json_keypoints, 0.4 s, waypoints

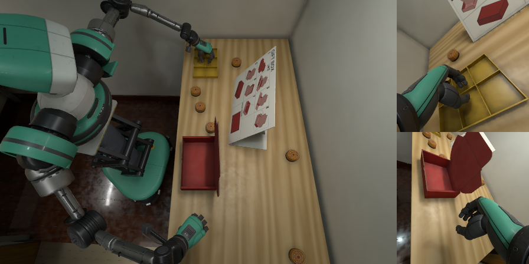R 550 -325 929, 1 0 -100, 50 86 0, 20, tips 15 29 124, 21 64 125, 4 64 125, -13 65 122, -27 67 109. L 431 568 811, 0 -1 -100, -99 -17 0, 22, tips 15 -28 124, 24 -65 125, 6 -65 125, -10 -40 66, -22 -39 59. Base. Camera 597 -298 1758, -11 39 -92, 98 21 -3
{"right": {"points": [548.9, -325.1, 1048.9, 539.6, -342.6, 928.9, 559.6, -308.4, 928.9], "thumb": [14.8, 29.5, 124.5], "index": [21.1, 64.3, 125.2], "middle": [4.4, 63.8, 125.3], "ring": [-12.8, 64.5, 121.8], "little": [-27.3, 66.9, 109.1]}, "left": {"points": [430.3, 568.8, 931.3, 410.0, 564.4, 811.3, 451.3, 571.5, 811.3], "thumb": [15.0, -28.3, 124.2], "index": [23.9, -65.0, 125.3], "middle": [6.5, -65.3, 125.1], "ring": [-9.6, -40.3, 65.9], "little": [-21.6, -39.3, 59.3]}, "base": [0.0, 0.0, 0.000]}

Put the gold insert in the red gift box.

{"right": {"points": [549.0, -325.1, 1048.8, 539.7, -342.7, 928.8, 559.7, -308.3, 928.8], "thumb": [14.9, 28.8, 124.5], "index": [21.1, 63.9, 125.1], "middle": [4.4, 63.6, 125.1], "ring": [-12.8, 64.6, 121.8], "little": [-27.3, 67.0, 109.1]}, "left": {"points": [428.8, 568.4, 914.5, 409.3, 564.6, 794.3, 450.6, 572.0, 794.6], "thumb": [15.1, -28.9, 124.1], "index": [24.0, -65.4, 125.2], "middle": [6.4, -65.4, 125.0], "ring": [-9.6, -40.3, 66.1], "little": [-21.5, -39.3, 59.3]}, "base": [0.1, 0.0, 0.000]}
